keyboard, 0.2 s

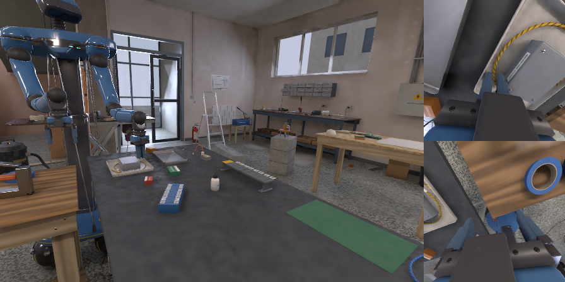R -731 255 1029, 0 100 0, -93 0 -37, 94. L -402 369 1183, -1 100 0, -63 -1 -78, 14. Base. Camera 411, 1 22 98, 100 -3 0

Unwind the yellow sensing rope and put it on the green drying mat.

L> f10 w1
